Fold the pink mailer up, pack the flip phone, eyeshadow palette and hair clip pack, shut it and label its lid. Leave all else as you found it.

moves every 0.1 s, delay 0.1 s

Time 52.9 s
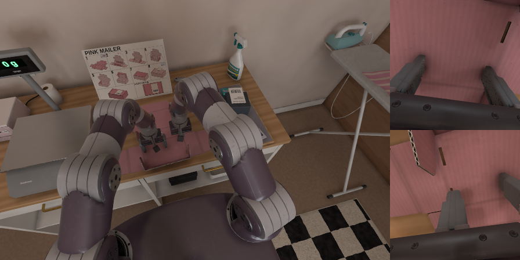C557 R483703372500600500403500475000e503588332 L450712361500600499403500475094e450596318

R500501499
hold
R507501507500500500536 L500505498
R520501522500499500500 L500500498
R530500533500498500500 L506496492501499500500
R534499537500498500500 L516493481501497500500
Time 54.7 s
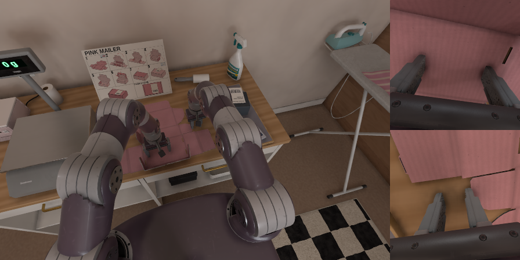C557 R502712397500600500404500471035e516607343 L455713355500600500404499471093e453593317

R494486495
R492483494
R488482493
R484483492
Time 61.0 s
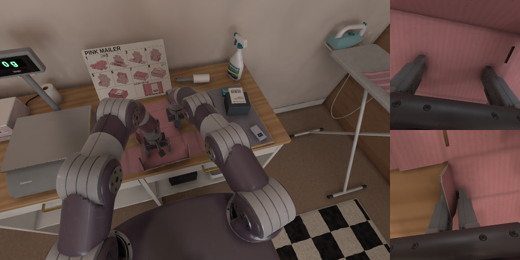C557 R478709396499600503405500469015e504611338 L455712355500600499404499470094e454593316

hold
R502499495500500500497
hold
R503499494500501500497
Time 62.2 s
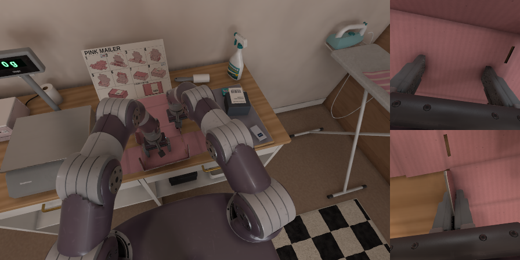C557 R479705391499600502405499470008e504602336 L455712355500600499404500471094e454593316

R508495473500500500500
R508499472500500500500
R508504473500499500500
R507508475
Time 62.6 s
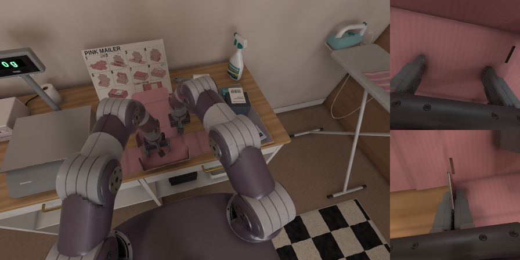C557 R482703382497600505404499471008e505592333 L455712355500600499404499471093e454593316

R506511477499499499500
R505513480499499499500
R505514484499499500500
R503513488
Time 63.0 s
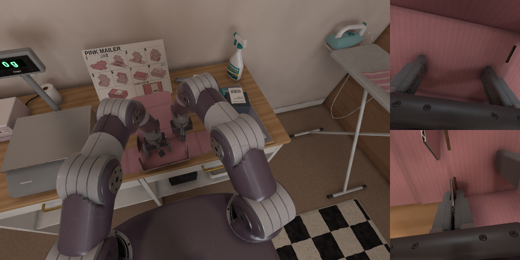C557 R484704375497600507405499470008e504589332 L455713355500600499404499471093e454593317

R502511492
hold
hold
hold
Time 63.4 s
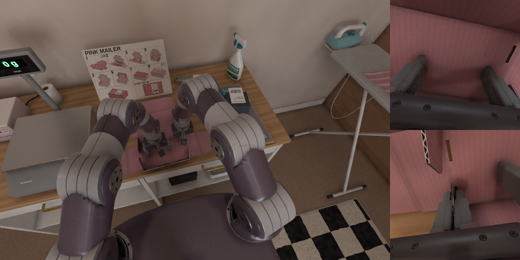C557 R485706373496600507405499470007e504589332 L455712356500600500404500471093e454593317

R502506494 L499507499500499500497
R502506492
R502505492499500499500 L499502498501499500497
L499495497502499500497
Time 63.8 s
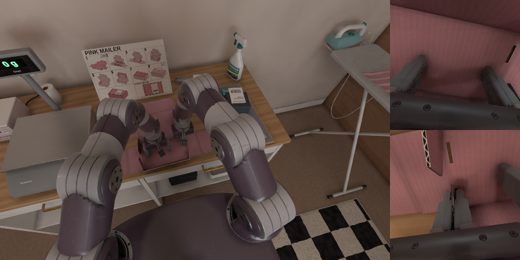C557 R485707372496600507405499470007e504589331 L455712355500600499404500471092e454593317

L495477493505500500497
R501503495 L490459487510501499497
L484453483514501500497
L478458480516501501497
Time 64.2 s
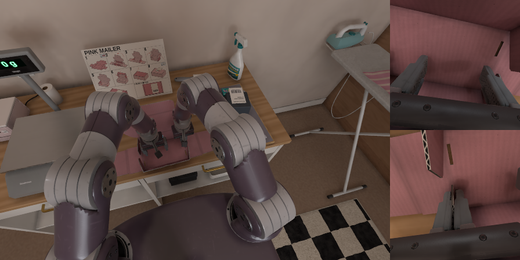C557 R485707370497600507405499470007e504588330 L453703352501600508404503472086e452581311

R501503497 L473470476517501502497
L468485475518500504497
Re499517506 L474500481518500504497e480509503
L484514488518501504497
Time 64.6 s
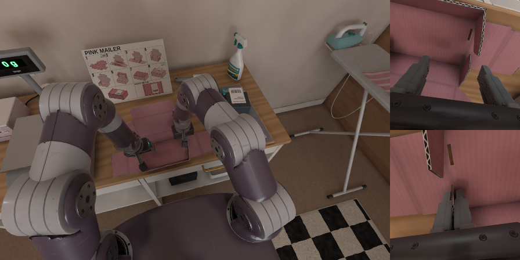C557 R485707371497600506405499470007e505589331 L442689343499594533404508474080e445567300

L493530492517501504497
L498540496515500504497
L497534510512497508497
L495524521509494512497
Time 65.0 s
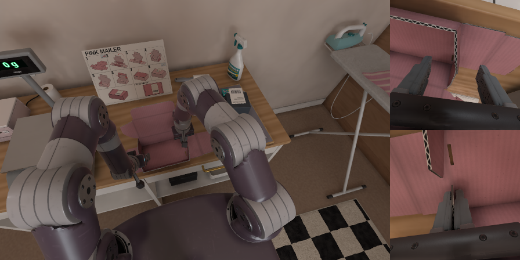C557 R486708370497600506405499470007e505590330 L437701340495583556403509478074e441583306

L497517519505495509497
L499512512502498503497
L499506511501499501497
L498505513500499500497
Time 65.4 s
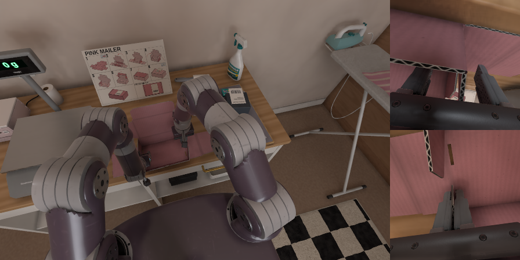C557 R485708370497600506405499470007e504590330 L435708348483577562404500472068e447594310

L498507515500500500497
L498507513501500501497
L500506507501500501497
L501504501501500500497
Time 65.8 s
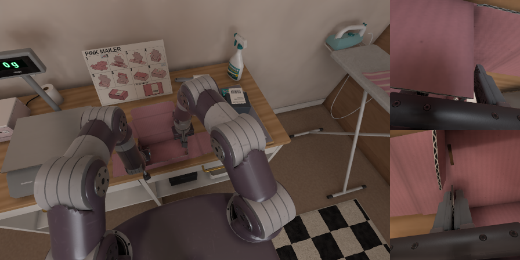C557 R485708370497600506405499470007e505590331 L434709355482577561404500472062e446595311

L501503498502500500497
L500503497502499501497
L500503497501500501497
L501503497501500500497
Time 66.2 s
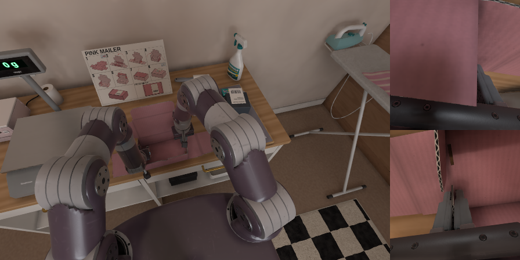C557 R485708370497600506405499470007e505590331 L434710356482577562404500472056e446595311

L501503498501500500497
L501504498501500500497
L501503498501500501497
L501503497501500501497
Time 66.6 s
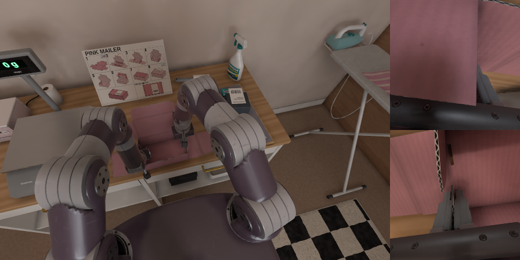C557 R485708370497600506405499470007e505590331 L434710356483577562404501472050e446595311

L501503498501500500497
L501504498501500500497
L501503498501500500497
R501503497 L501503497501500501497
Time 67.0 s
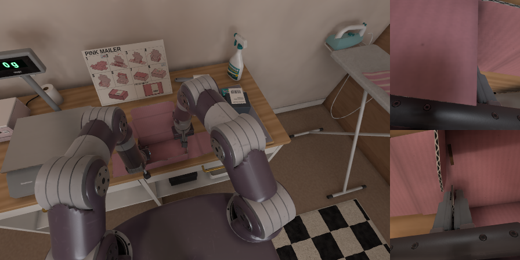C557 R485708370497600506405499470007e505590331 L434710356483577562404501472044e446595311

R501503496
hold
hold
L500503497501499500500
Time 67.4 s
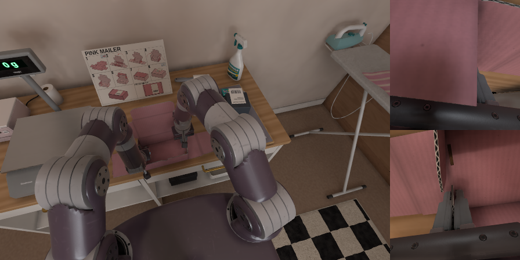C557 R485708370497600507405499470007e505589330 L434710355482577562404500473041e446595311

hold
hold
L501503498501500500460
hold
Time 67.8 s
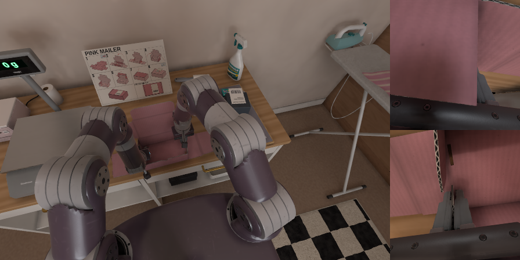C557 R485708370497600507405499470007e505589330 L434710355482577561404500472041e446595311

hold
hold
hold
hold
R501503496500500500529
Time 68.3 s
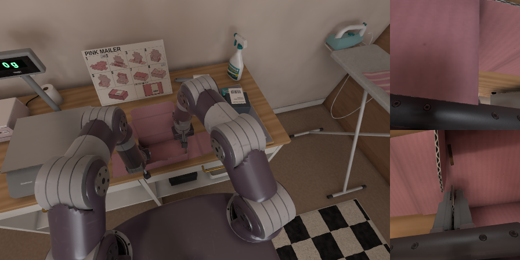C557 R485708370497600507405499470007e504589330 L434710356483577561404500472007e446595311

hold
hold
R501500499
R502490498499500499500
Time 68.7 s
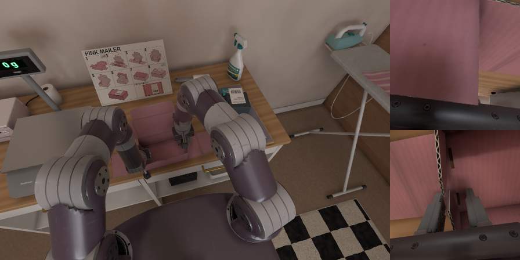C557 R486709369497600507405499470036e504590330 L434709356482577561404500472007e446595311

R503473496497501499500
R505462495496502498500
R505459496496502498500
R514469499497502498500
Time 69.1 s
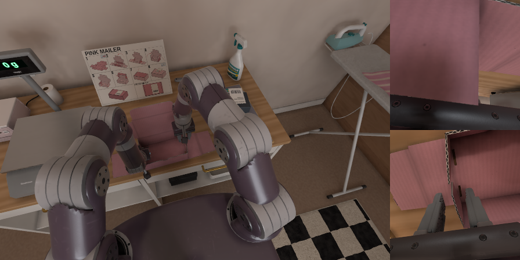C557 R487696369499600502404499472036e506581328 L434710356482577561404500472007e446595311

R532488503
R545503507 L499504497
R551511508 L497504497
R551516508500500500500 L495504496
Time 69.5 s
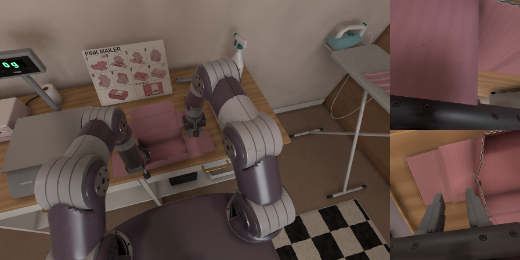C557 R502692371500600500404500473036e514575329 L434709356482577562404501472007e446595311

R549521508 L494504496
R541527507 L495504496
R529535504
R517530502
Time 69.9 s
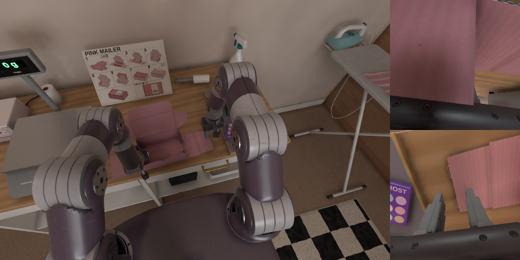C557 R521702375499600500404499473036e527582335 L432709355482577562404501472007e444595311

R507515499
hold
hold
hold
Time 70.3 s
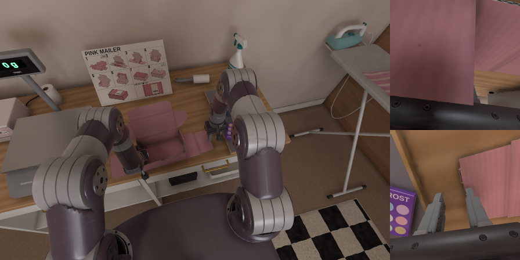C557 R524708375500600500404500473036e529588337 L432710355482577562404501472007e444595311

hold
hold
R498500498
hold
hold
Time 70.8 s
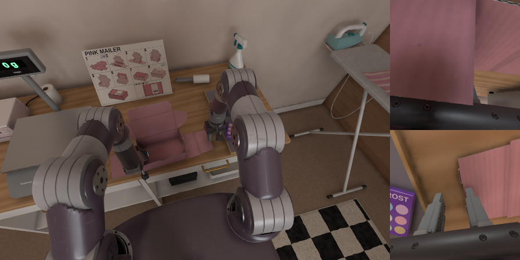C557 R524708375500600500404500473036e529588337 L432710355482577562404501472007e444595311

hold
R500505501500499500464
R500509504500498500500
R499510505500498500500 L499504498
R498510503500498500500
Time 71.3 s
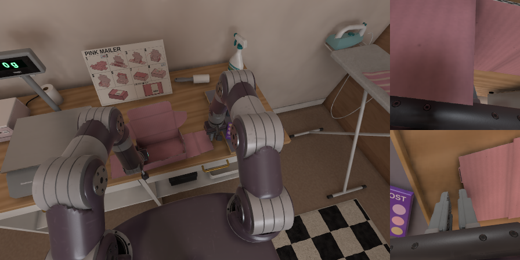C557 R524710377500600500404500471000e529591338 L432709355482577562404501472007e444595311

R492506499
R487502495
R490500495
R496498496
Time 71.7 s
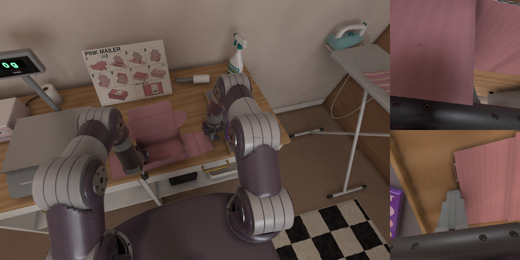C557 R521713377500600500405500470000e527593339 L432710355482577562404500472007e443595311

R497494497500500502500
R497490497499500505500
R496486497497500509500
R494483496496500512500
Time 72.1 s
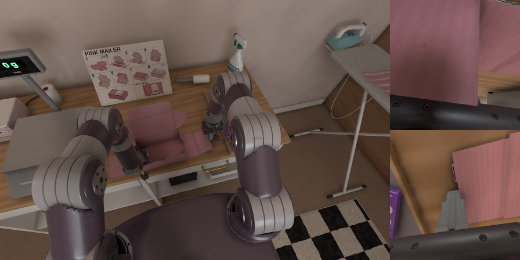C557 R520710377497600500405497470000e527591338 L431710355482577562404501471007e443595311

R491482495496500513500
R488483494496500513500
R484485493496500513500
R481488492496500512500
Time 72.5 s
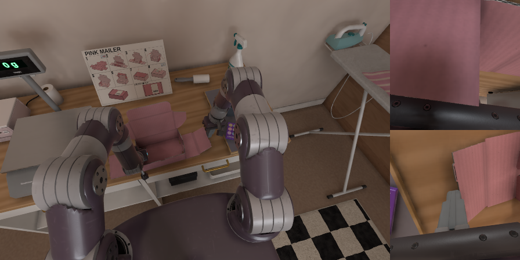C557 R517702376479598494407478470000e533586337 L431710355482577562404501471007e443595311

R479495491496500510500
R479504491497500510500
R483515492496500511500
R488521494496500512500
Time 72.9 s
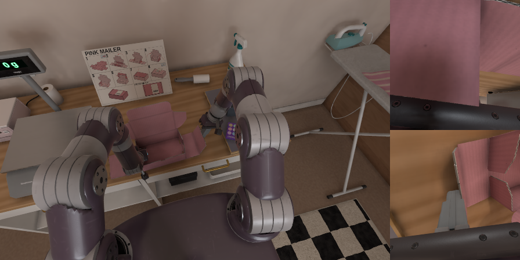C557 R509700373464593489412462472000e533587337 L432709355482577562404501471007e444595311

R489510493497500509500
R498502499500500500510 L499500498500500500500
R499502499500500500505
R499501498500500500500
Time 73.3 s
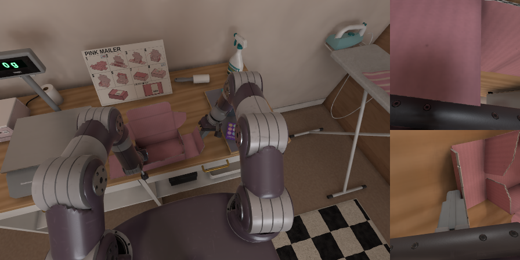C557 R507703373458590487415456472002e534592338 L431709354482577561404501471007e443595311

R500500497
hold
hold
hold
R497501495499501502500 L501502499
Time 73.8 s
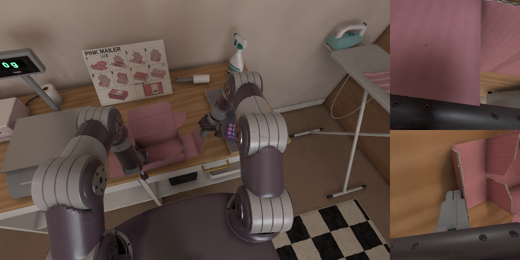C557 R507703373458590487415456472000e534591338 L431709354482577561404501471007e443595310

R494502493499501504500 L501503499
R493508493499501504500
R492512494498500504500 L501503498
R490503494499500503500
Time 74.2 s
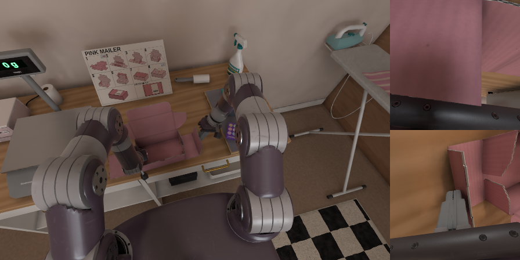C557 R505704372455588486416453474000e535593339 L431710355482577561404501471007e443595311

R487491493
R484485492
R483484492
R489490495
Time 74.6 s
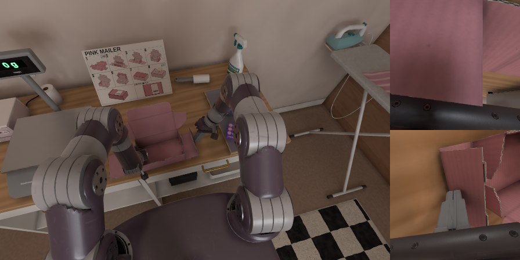C557 R500702370453587486417450475000e532591338 L431710355482577561404501471007e443595311

R496497497
hold
hold
R499500498500500501540
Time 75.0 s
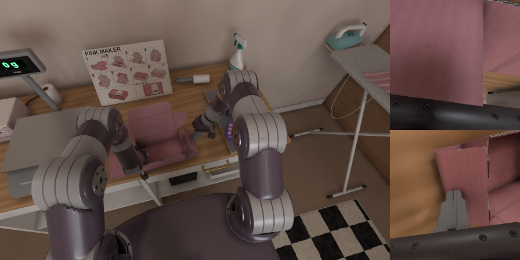C557 R498699369453587485417450475000e531589337 L431710355482577561404501471007e443595310

R499500498500500501540
R499501498500500500540
hold
hold
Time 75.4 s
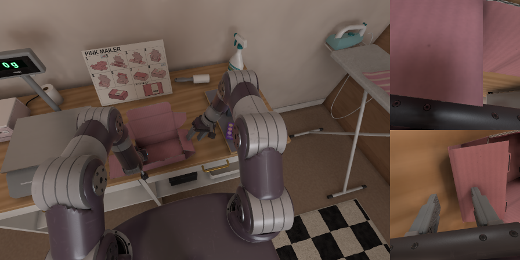C557 R498699369452587485417450475054e530589337 L431710355482577561404501471007e443595311

hold
R497499497499500505500
R494497494497501512500
R489499492496501514500
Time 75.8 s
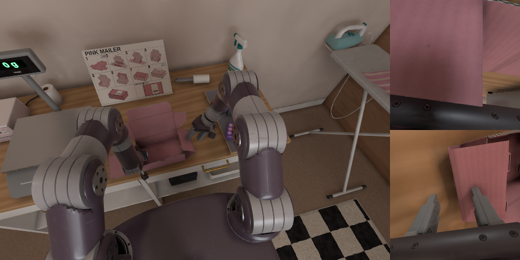C557 R497699369450585484419447475054e531590337 L431710355482577561404501471007e444595311

R483502491496501513500
R479500490497500509500
R477492490499500503500
R477489490501500498500
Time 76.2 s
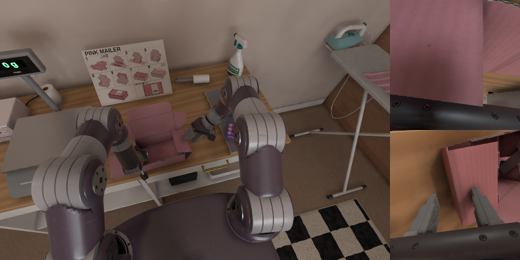C557 R491698366435574481429432479054e532595338 L431710354482577561404501471007e443595310

R478491491502499495500
R482497492503499491500
R488503494504500487500
R493508496505500484500
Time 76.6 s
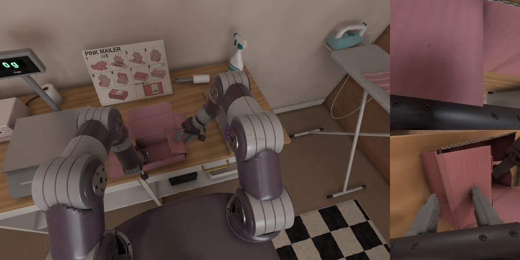C557 R482695363441579482424439477054e524589335 L431710355482577561404501471007e443595311

R496511497506500483500
R498512497506500483500
R499512497505499483500
R499513498505499483500
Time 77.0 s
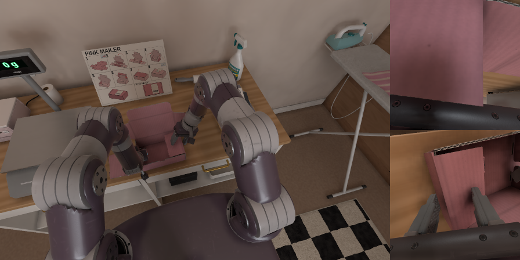C557 R479699363463592489411462474054e514585332 L432710355482577561404501471007e444595311

R500514498506500482500
R502513500507500483500
R505512502509500486500
R506508506512501493500
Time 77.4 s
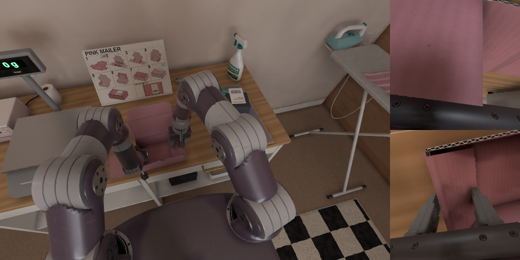C557 R479705363489599497405488471054e504586330 L432710355482577561404501471007e444595311

R506504508514501502500
R505502510516500507500
R502501509517499508500
R501500509517499508500
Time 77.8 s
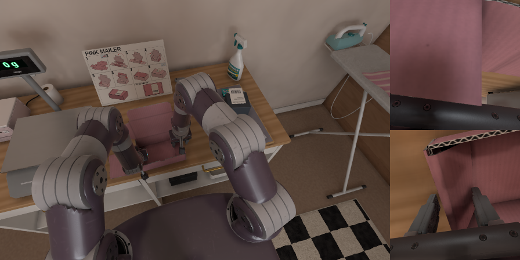C557 R481707367489598517405495471054e502586328 L432710355482577561404501471007e444595311

R501499510516499508500
R500498509515498507500
R499497507514497505500
R499496507512496503500
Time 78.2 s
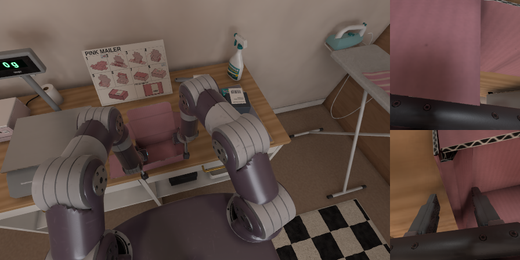C557 R481706372478589540406491467054e504587328 L432710355482577561404501471007e444595311

R500497506511496502500
R500498504510499500500
R500499502508504495500
R501501500506507491500
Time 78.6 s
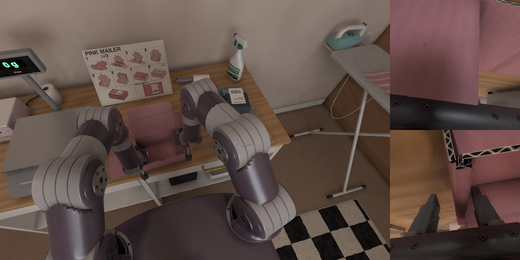C557 R481704375473580553408495461054e504589327 L432710355482577561404501471007e444595311

R501501499505508490500
R501501498504506492500
R501501498502503496500
R502501498
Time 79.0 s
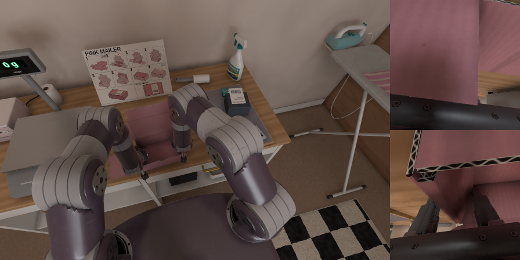C557 R481704375489578561405509471054e497591323 L432710355482577561404500471007e444595311

hold
hold
R502501499500500500460
R502501499500500500460
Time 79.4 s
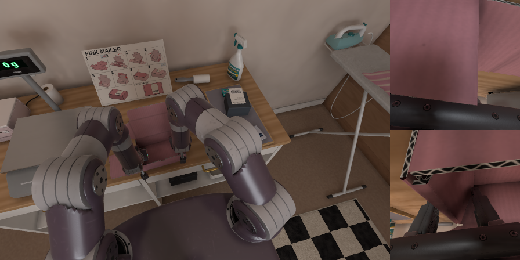C557 R481704375490578561405510471054e496591323 L432710355482577561404501471007e444595311

R501500499500500500469
hold
R502503499501501497500
R502505498502501495500
